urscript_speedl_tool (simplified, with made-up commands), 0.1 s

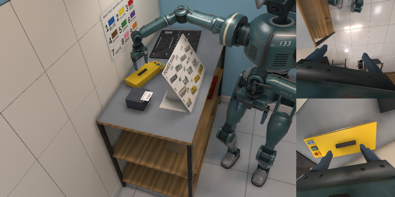R -164 932 1333, -1 100 1, -67 0 -74, 86. L 332 822 724, 0 100 0, 75 0 -67, 110. Base. Camera 1044, -9 68 73, 99 13 0

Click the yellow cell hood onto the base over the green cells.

right: speedl(in_tool([0.098, -0.020, -0.210, 0.00, 0.00, 0.00]), a=5)
right: rq_move(55)
left: speedl(in_tool([0.000, 0.000, 0.000, 0.00, 0.00, 0.00]), a=5)
left: rq_move(0)
set_base([0.000, 0.000, 0.00])
